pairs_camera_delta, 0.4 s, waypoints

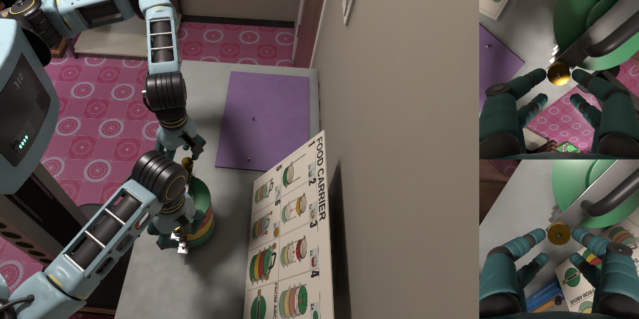R -128 149 762, 0 55 83, 77 -54 36, 31, tips 18 -24 131, 19 23 131, -19 22 131, -19 -22 131. L -138 -8 865, 0 55 84, -77 54 -35, 30, tips 19 23 131, 19 -23 131, -19 -23 131, -19 23 131. Base. Camera 916, 0 -55 -83

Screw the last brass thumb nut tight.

R: position x=-1 y=-1 z=+0 rotation rx=+0.0 ry=+0.5 rz=+0.9 grip=-23 thumb thumb_x=+0 thumb_y=+10 thumb_z=-2 index index_x=+0 index_y=-13 index_z=-3 middle middle_x=+0 middle_y=-11 middle_z=-2 ring ring_x=+0 ring_y=+12 ring_z=-2 | L: position x=+1 y=+0 z=+1 rotation rx=-0.4 ry=+1.1 rz=+1.8 grip=-21 thumb thumb_x=+0 thumb_y=-4 thumb_z=+0 index index_x=+0 index_y=+5 index_z=-1 middle middle_x=+0 middle_y=+4 middle_z=+0 ring ring_x=+0 ring_y=-4 ring_z=+0 | base forward=+0 left=+0 turn_left=+0.0
